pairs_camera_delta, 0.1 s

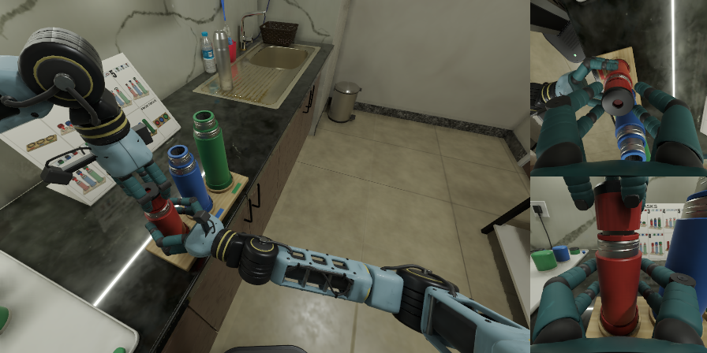R -215 92 467, -92 -30 27, 40 -68 62, 49, tips 19 -32 130, 19 33 131, -19 33 131, -19 -32 131. L -220 29 401, 0 68 74, -78 -46 42, 40, tips 19 29 131, 19 -28 131, -19 -28 131, -19 28 131. Base. Camera 1367, 0 -68 -74

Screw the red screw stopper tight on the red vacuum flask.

R: position x=+0 y=+0 z=+0 grip=-15 thumb thumb_x=+0 thumb_y=+24 thumb_z=-6 index index_x=+0 index_y=-36 index_z=-13 middle middle_x=+0 middle_y=-36 middle_z=-13 ring ring_x=+0 ring_y=+36 ring_z=-13 | L: position x=+0 y=+0 z=+0 rotation rx=+0.0 ry=-23.3 rz=-25.4 grip=-1 thumb thumb_x=+0 thumb_y=+1 thumb_z=+0 index index_x=+0 index_y=+0 index_z=+0 middle middle_x=+0 middle_y=+0 middle_z=+0 ring ring_x=+0 ring_y=+1 ring_z=+0 | base forward=+0 left=+0 turn_left=+0.0
